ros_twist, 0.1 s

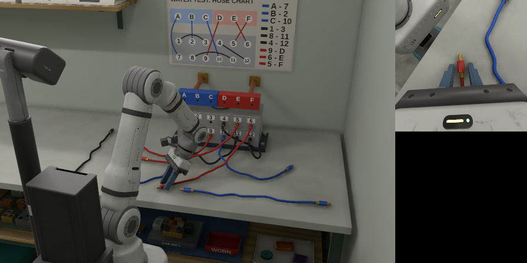R 399 -8 867, -37 39 -84, 73 68 0, 29. Base. Camera -847 -581 1739, 85 30 -44, 33 -94 -1

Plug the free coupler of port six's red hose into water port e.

twist: {linear: {x: 0.000, y: 0.000, z: 0.000}, angular: {x: 0.00, y: 0.00, z: 0.00}}
gripper: {position: 0.029}
cmd_vel: {linear: {x: 0.000, y: 0.000}, angular: {z: 0.00}}
